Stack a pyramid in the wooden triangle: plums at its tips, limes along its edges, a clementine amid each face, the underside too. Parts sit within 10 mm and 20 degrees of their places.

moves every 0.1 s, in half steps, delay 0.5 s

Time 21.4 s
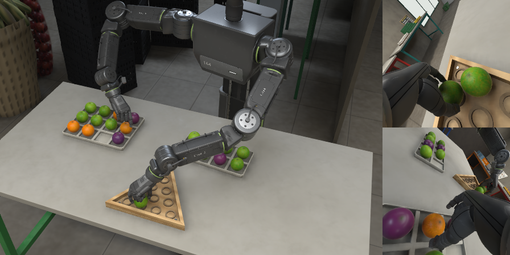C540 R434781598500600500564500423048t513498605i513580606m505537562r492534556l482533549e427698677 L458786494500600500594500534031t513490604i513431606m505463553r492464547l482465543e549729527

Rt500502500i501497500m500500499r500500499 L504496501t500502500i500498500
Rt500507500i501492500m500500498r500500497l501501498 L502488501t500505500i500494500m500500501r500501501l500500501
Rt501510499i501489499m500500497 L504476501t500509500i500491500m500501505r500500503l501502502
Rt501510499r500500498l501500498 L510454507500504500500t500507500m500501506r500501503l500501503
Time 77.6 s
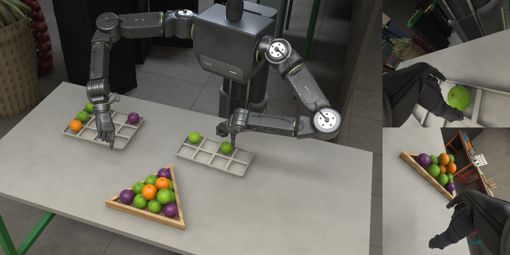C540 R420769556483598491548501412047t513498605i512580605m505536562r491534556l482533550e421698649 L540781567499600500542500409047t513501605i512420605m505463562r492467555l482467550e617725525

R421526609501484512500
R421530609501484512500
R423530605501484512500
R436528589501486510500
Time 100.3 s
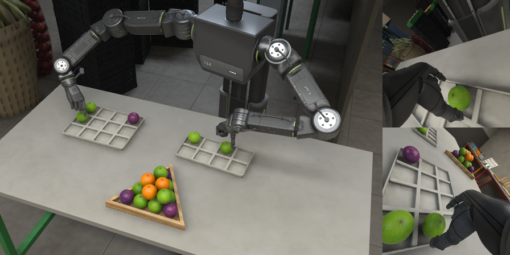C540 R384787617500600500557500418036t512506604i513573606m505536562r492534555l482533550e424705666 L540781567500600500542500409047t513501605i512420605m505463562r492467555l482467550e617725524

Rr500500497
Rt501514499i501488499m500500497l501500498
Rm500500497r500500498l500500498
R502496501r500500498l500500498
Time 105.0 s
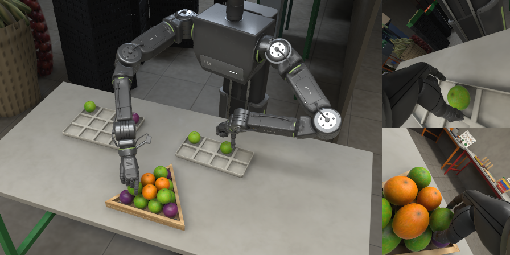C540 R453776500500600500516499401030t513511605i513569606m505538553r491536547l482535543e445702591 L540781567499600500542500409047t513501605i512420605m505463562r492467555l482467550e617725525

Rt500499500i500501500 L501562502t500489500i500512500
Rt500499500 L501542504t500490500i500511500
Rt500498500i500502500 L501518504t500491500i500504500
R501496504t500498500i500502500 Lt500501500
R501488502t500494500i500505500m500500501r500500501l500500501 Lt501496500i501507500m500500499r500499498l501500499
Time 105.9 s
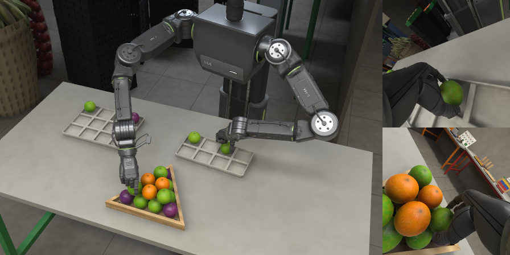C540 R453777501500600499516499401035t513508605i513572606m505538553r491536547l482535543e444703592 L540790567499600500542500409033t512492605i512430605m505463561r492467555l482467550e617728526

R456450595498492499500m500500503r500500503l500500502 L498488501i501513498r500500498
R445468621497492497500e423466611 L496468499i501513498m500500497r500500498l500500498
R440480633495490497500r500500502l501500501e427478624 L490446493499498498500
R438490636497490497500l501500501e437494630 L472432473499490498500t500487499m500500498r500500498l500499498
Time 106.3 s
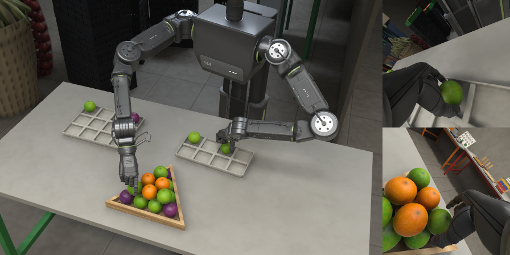C540 R453771502500600499517499401046t512499605i513580606m505536559r491535551l482533546e442697593 L540790567499600500542500409031t513492604i513432605m505463558r492466553l483467547e617729526

R438496636497490497500l500500501e447506635 L451428449500484500500
R438502634497490497500r500499501l500500501e457522637 L433434432500476500500
R438504634497490497500e468526640 L426440421500474500500m500499499r500499499l500499499
R438506634497490497500e479530639 L421448418500472500500
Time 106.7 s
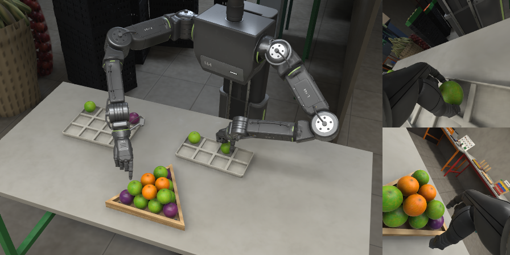C540 R446764516501600498520497402047t513499605i513580606m505536562r491534554l482533548e430690610 L540787567499600500542500409031t513492605i512433605m505463555r492467550l482467545e617727525

R440506635497490497500e490526636 L420452414500472500500
R440508635495490497500e501528629 L420456414498472501500e444488476
R440510633495490497500e509524622 L420458414498472501500r500499499e442486477
R438514634495490497500 L419460412498472501500
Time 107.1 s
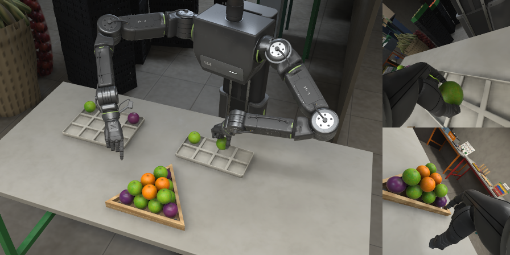C540 R435764538502600495526494403047t513499605i513580606m505536562r491534555l482533549e422691633 L532776558500600500551500414031t513491605i512433605m505463553r492467549l482466544e612724521

R440516633497490497500 L417462413499472502500
R439516631497490497500 L417464411499470502500
R439516631496490499500 L417468413499470502500
R439518631496490499500 L419470411498470501500
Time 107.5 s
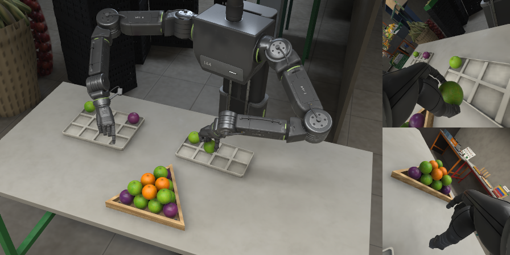C540 R425765560504600492531491405047t513499605i513580606m505536562r491533556l482533550e421696656 L518768543501600500564500423031t512491605i512433605m505462553r492466548l482465543e603722517

R441522631496490499500 L419474411498470501500
R441524631495490497500 L416478409498470501500e417480494
R442526628495490497500 L416482409498470501500
R441526629496490499500 L416490409498470501500
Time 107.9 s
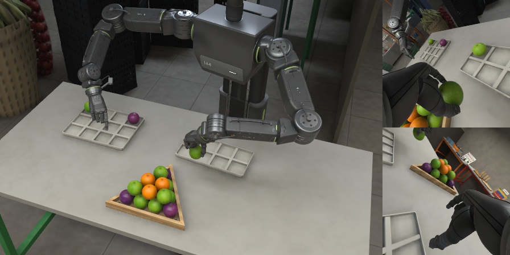C540 R414767582507599490536488407047t513499605i513580606m505536562r491533556l482533550e425698673 L504762528500600500576500435031t512491605i512433605m505462553r492465547l482465543e592720515

R442530626496492499500 L419502412498470501500
R442532626496492499500 L436526429496476501500
R445536621496492499500 L457544450496484501500
R454532602498492501500 L480550472
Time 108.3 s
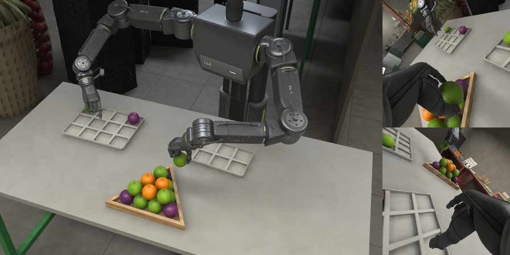C540 R404771604508599487541485410047t513499605i513580606m505536562r491533556l482533550e429698682 L489758513501600501586500449031t512491605i512433605m505462553r492465547l482465543e578718514

R467526576 L495542489498496501500
R483514544501496502500 L501526498
L504514501
hold
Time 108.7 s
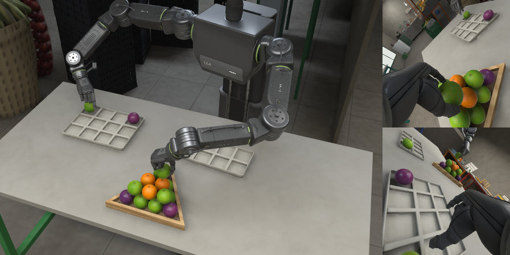C540 R393777625510598484545481413047t513499605i513580606m505536562r491533556l482533550e430699683 L476759499501600501593500463031t512491605i512433605m505462553r492465547l482465543e564717516

R502500501
L502498501
hold
hold
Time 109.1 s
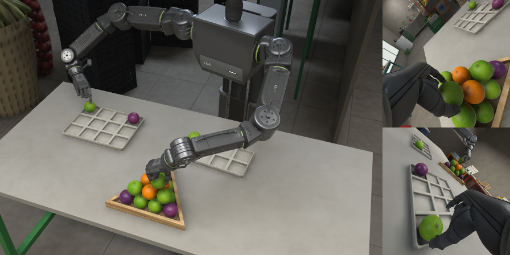C540 R387781638510598483548480414047t513499605i513580606m505536562r491533556l482533550e429702680 L474765497501600500594500465031t512491605i512433605m505462553r492465547l482465543e562719517

hold
hold
R506496498
hold
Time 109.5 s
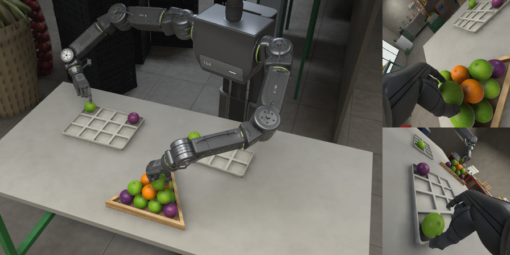C540 R387781638510598483548480415047t513499605i513580606m505536562r491533556l482533550e428702680 L474766497500600500594500465031t512491605i512433605m505462553r492465547l482465543e562719517

R506496498
hold
R504498499
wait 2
R507528494498500501500t500503500i500497500 L502502501t500492499i501508499r500499500
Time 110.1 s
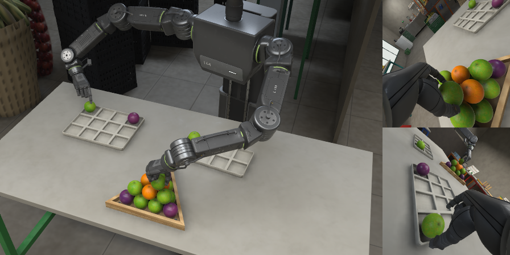C540 R388781638510598483548481415047t513499605i513580606m505536562r491533556l482533550e429702680 L474766497500600500594500465031t512491605i512433605m505462553r492465547l482465543e562719517

R510554491t500508500i500491500 L502504501t500498500i500502500r500499500
R510560491498500499500t500511500i500489500 Lt500501500i500499500r500501500
R507542496t500510500i500489500 L502502501t500501500i500499500r500501500
Rt500508500i500496500 Lt500502500i500499500
Rt500499500 L504498501t500502500i500498500
R504502501t501503500i501493500m500500499r500500499 L504488501t500506500i500492500m500501502r500500502l500500501
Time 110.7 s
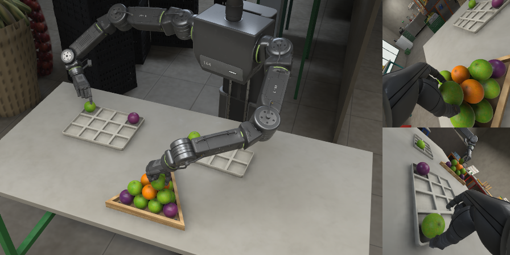C540 R388785637510598483548480415041t513502605i513576606m505536562r491533556l482533550e428705679 L474766497500600500594500465032t512492604i512433605m505462553r492464547l482465543e562719517

Rt501508500i501488499m500500497r500500497l501500498 L502476501t500508500i500489500m500501506l500501503
Rt501510499i501488498 L504458505t500506500i500492500m500501506r500501505
Rt501512499i501487498m500500497r500500497 L506446513m500500505r500501503l501501504
R502496501m500500497l500500498 L513454532m500500504e525478487
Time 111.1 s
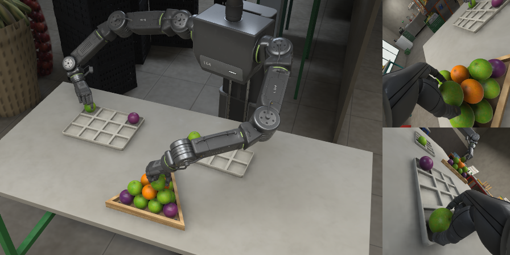C540 R389790636511598482548479415033t512508605i513570606m505536562r491533556l482533550e428709677 L474766497500600500594500465036t512495605i512430605m505462553r492465547l482465543e562719517

R502488501r500500498 L522472548500502500500r499500502l500501503e539492489
R505468496m500500497r500500498l500500498 L528494563t500499500e543504492
R511446487501500502500 L532508568m500500501r500500502e545514496
R527434457503502503500t500511499i501488499m500500498r500500498l501501498 L532514568501502502500r500500502e541514497
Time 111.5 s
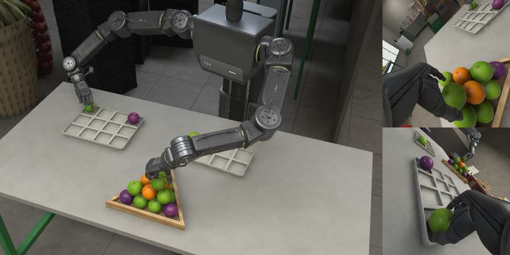C540 R389790636511598482548479415031t513509605i513568605m505536559r492533553l482533548e428709677 L474761498500600500594500465048t512502605i512420605m505464559r492466552l482466547e563717516

R545434423507504502500 L530516569
R559442398509506502500m500501499r500501498l500501498 L529520567
R564448387509506502500 L529522567502504499500
R565454382509506504500 L529522565
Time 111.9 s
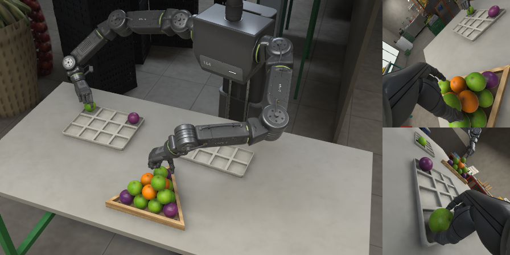C540 R389786635511598482548479415031t513509605i513568605m505536555r492533550l482533545e429706679 L478758507500600499593499464047t512501605i512420605m505464562r492466554l482467549e571717514

R564458380509506504500 L527522567
R567462382509506504500m500501499r500501499l500501500 L529522567500502500500
R567464382509506504500 L529524567
R568466381507508504500 L529522567500502500500l501500501
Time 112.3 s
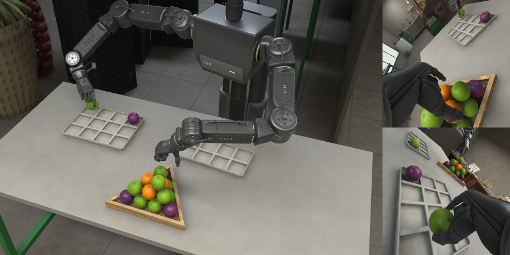C540 R397777621509599487546484413032t513508605i513567605m505537554r492534548l482534543e430699684 L482762518500600499593500464047t512501605i512420605m505464562r492466555l482467549e577719514

R568468381509508504500 L529524565
R568470379509508502500 L527524567502502499500
R566470380509506504500r500501500 L527524567502502499500
R568472379509506504500 L529522565
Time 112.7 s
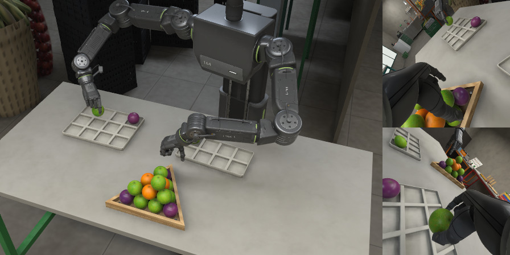C540 R408771601506600493543491410032t512508605i513567605m505538553r492535547l482535543e429700681 L487765529500600499593500462047t512501605i512420605m505464562r492466555l482467549e582722515

R568472381509508504500 L529522565500504500500
R568474381509508504500 L529522567e510516507
R568474379507508504500 L529522567
R568476379508506506500 L529520567
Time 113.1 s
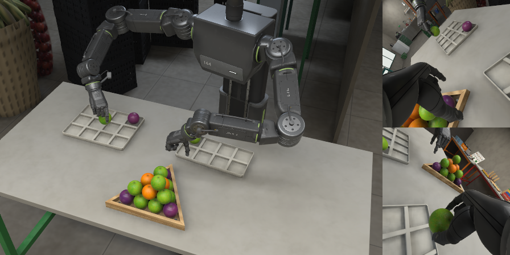C540 R420765578504600499540498408032t512508605i513567605m505538553r492535547l482535543e425704671 L491770542500600500592500461047t512501605i512420605m505464562r492466555l482467550e585726516

R568478379508506506500 L529520567500502500500
R568480381510508506500e512498366 L528520569
R568482379510508506500 L528520569
R568482379510508506500 L528518569502502501500
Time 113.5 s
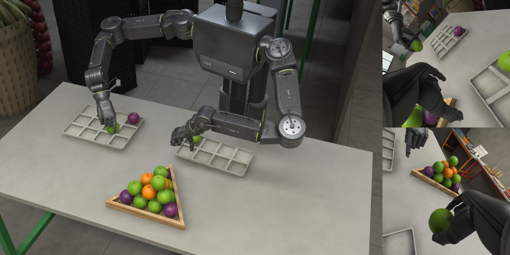C540 R431761558502600505536504407032t512508605i513567605m505538553r492536547l482535543e422708653 L496774553500600500592500460047t512501605i512420605m505464562r492466555l482467550e587729518

R568484379510506506500 L530516569
R568488381508506506500 L530514569500504500500
R568492381508506506500 L528512569
R568500381508506506500 L527508567
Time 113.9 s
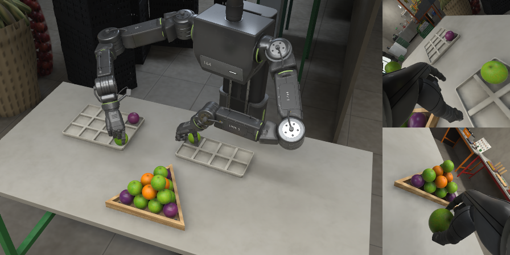C540 R440759540499599510532510406032t512508605i513567605m505538553r492536547l482535543e424708631 L500777563500600499591500459047t512501605i512420605m505464562r492466555l482467550e587733520

R565510384507506504500 L526504563
R553528408505506505500 L518502543
R539544437
R520548469e547514462
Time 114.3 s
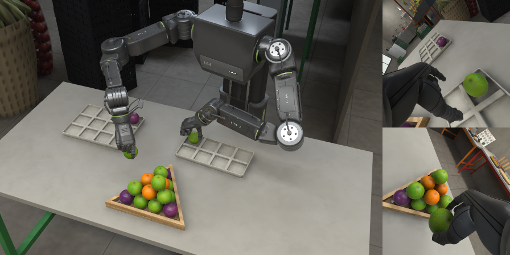C540 R452757520497599516528517406032t512508605i513567605m505538553r492536547l482535543e433707607 L504780574500600500591500458047t512501605i512420605m505464562r492466555l482467550e588739524

R507542490
R498524501500500500500 L499500504500502500500
hold
L501498502
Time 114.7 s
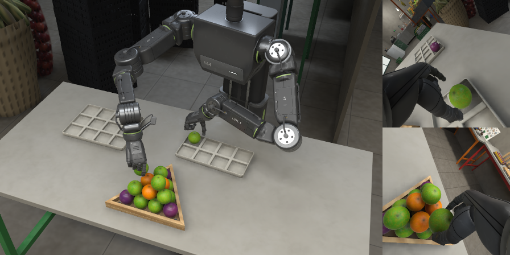C540 R461760503495598521525522406032t512508605i513567605m505538553r492536547l482535543e448708589 L508781582500600500591500458047t512501605i512420605m505464562r492466555l482467550e587743527

hold
hold
hold
hold
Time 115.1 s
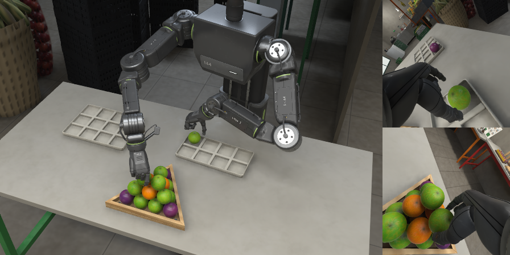C540 R462765501495598521525522406032t512508605i513567605m505538553r492536547l482535543e451709587 L507781582500600500590500457047t512501605i512420605m505464562r492466555l482467550e587743527

hold
R499500504 L499502504
hold
hold
R499498504 L499500502
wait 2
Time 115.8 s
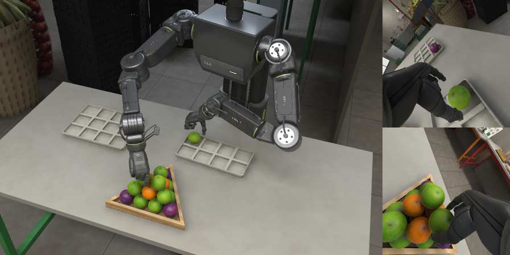C540 R462766501495598521525522406032t512508605i513567605m505538553r492536547l482535543e451709587 L507781582500600500590500457047t512501605i512420605m505464562r492466555l482467550e587743527

hold
R501500504t500506500i500494500 L501530502t500496500i500505500
R501504504t500501500i500499500 L502556501t500490500i500510500
Rt500499500i500501500 L502560501t500489500i500511500
Rt500498500i500501500 L502540501t500490500i500510500
Rt500498500i500501500 L501518502t500498500i500503500l500500499
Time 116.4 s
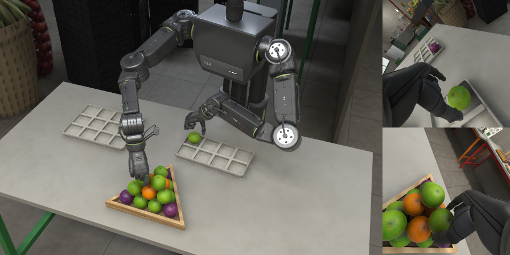C540 R461766501495598521525522406032t512508605i513567605m505538553r492536547l482535543e451710587 L507781582500600500590500457047t512501605i512420605m505464562r492466555l482467550e587743527

R501498502t500497500i500502500 L501508502t501494500i501507500m500500498r500500498l500500498
R501488502t500493500i500509500m500499503r500499502l500500501 Lt501489499i502511499m500500497
R501474504t500493500i500510500m500500505r500499503l501498503 Lr500500497l501500498
R499452511500498500500i500507500m500500505l500499503 Lt500487499i501513499m500500497l501500498
